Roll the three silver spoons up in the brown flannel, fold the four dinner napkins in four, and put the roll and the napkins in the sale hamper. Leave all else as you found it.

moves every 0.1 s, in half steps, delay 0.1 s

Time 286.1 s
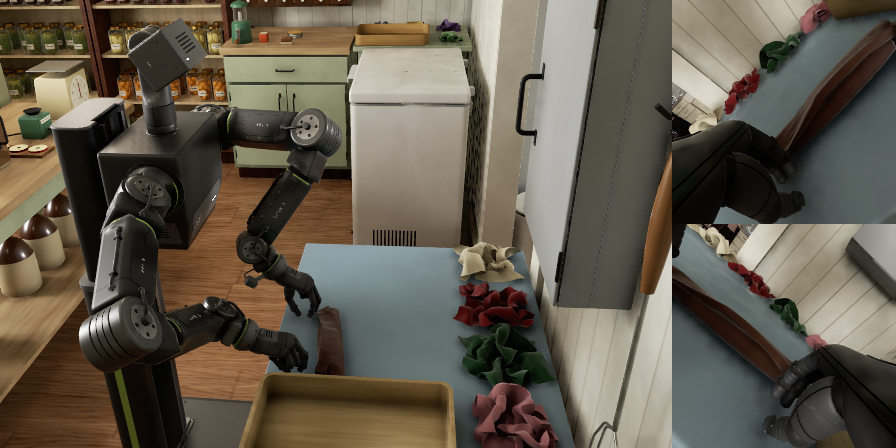C528 R473724516532595500595468500015t513525605i520553605m505553605r492534556l482534549e414653454 L477724565510600499401510509015t513474604i520447605m505447605r492466555l482467550e487628600

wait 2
R502492502501502508500 L498494502500500502500t500501500i500499500m500499500
R506486503500502514500t500499500i500501500m500501500 L498486502t500502500i500498500m500498500
R511476507501502524500 L498478502501502504500e507490519
R515470508500500530500i500502500m500502500 L498472502t500502500i500498500m500498500e509488525
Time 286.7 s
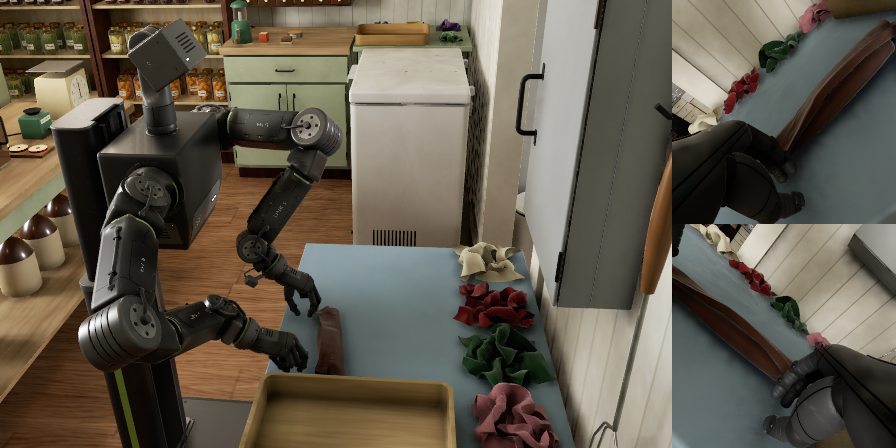C528 R473724516529596500596471499016t513525605i520553605m505553605r492534556l482534549e414652454 L477724565509600499401509509017t513475604i520446605m505446605r492466555l482467550e487627600

R517466510500500534500t500499500i500501500 L498468502501504504500e510486529
R520464512500500534500t500499500i500501500 L498466502499504504500t500502500i500498500e510484531
R520466512500500532500i500501500 L500468502499504504500m500499500e510484533
R518470514502500528500t500499500m500501500 L500470502501504504500m500498500e510486531
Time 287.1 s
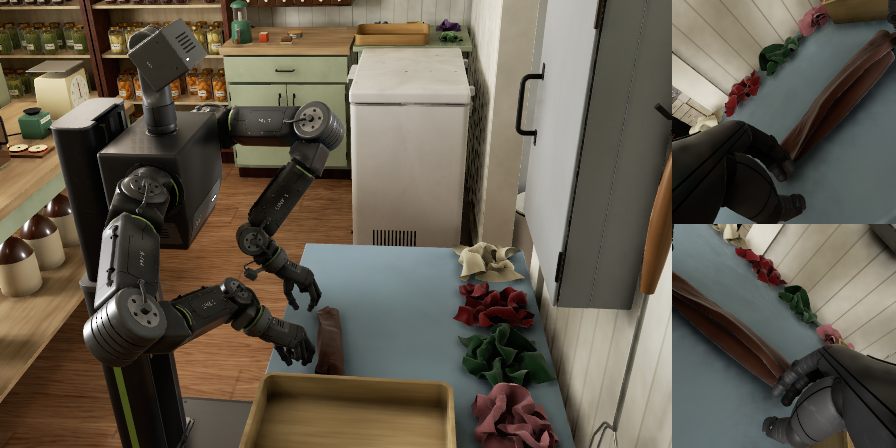C528 R475719517513599500599487499018t513524605i520555605m505555605r492534556l482534549e417649454 L476720565507600499401507511020t512477604i520444605m505444605r492466555l482467550e489625604

R518476516501500522500t500499500i500501500 L503472506501504504500t500501500i500499500e511486535
R520480517500500518500t500498500i500501500m500502500 L505474509501506504500t500502500i500499500e511488539
R523482519500500514500i500501500m500501500 L513476521501506504500i500499500e515490554
R525482523500500512500i500501500m500501500 L520478530501506504500t500502500i500498500m500499500
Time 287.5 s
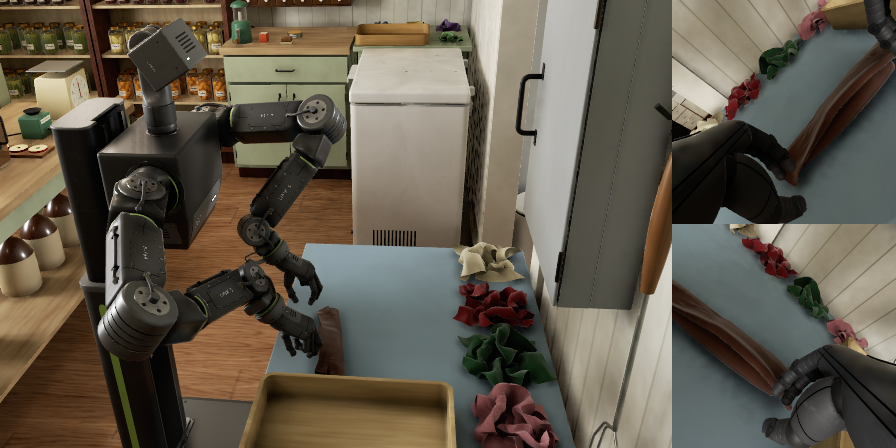C528 R478716519499600500600501499021t512523605i520556605m505556605r492534556l482534549e423647455 L477715566505600499401505513023t512479604i520443605m505442606r492466555l482467550e490623609

R528484527499500510500i500501500 L528478541500508502500
R530484528499500508500t500499500i500502500m500501500 L533478550500508502500t500502500i500498500m500498500
R530486530499500508500i500501500 L540480557500510502500
R530486532501500508500t500498500i500501500m500502500 L543480563501508504500i500499500m500498500
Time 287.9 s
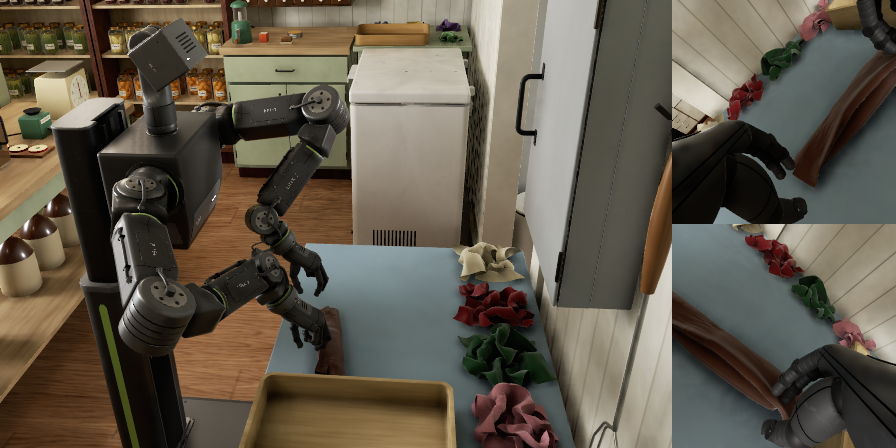C528 R482713522493600500600507499023t512522605i520557605m505557605r492534556l482534549e430646457 L481712571503600499402503517027t512480604i520441605m506441606r492466555l482467550e492620619

R530488532501500508500m500501500e553494523 L545480567501510504500i500499500
R530488532i500501500m500501500e551492524 L547482566500510502500t500502500i500498500m500498500e493470600
R528488531499500506500 L545482567500510502500e489474600
R526490529t500499500i500502500m500501500 L545484565500508502500e485486605
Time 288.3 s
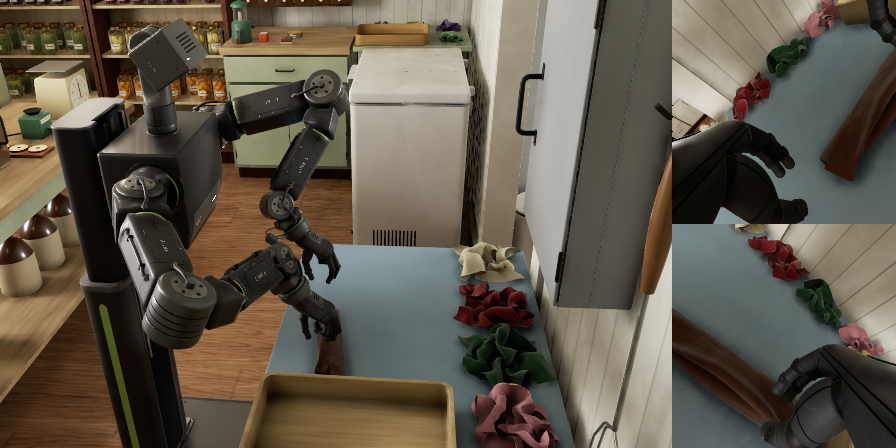C528 R487712527489599501599511499026t512520605i520558605m505559605r492534556l482534549e437645460 L487709580501600500402501522030t512482604i520439605m506439606r492466555l482467550e492614633

R524492527499500504500m500501500 L540486561500508502500e484498607
R521494525t500498500m500502500 L538488556t501502500i500499500m500499500e483512605
R519494522500500502500m500501500 L530490546500506500500e484516591
R514496516 L525494537e485514571
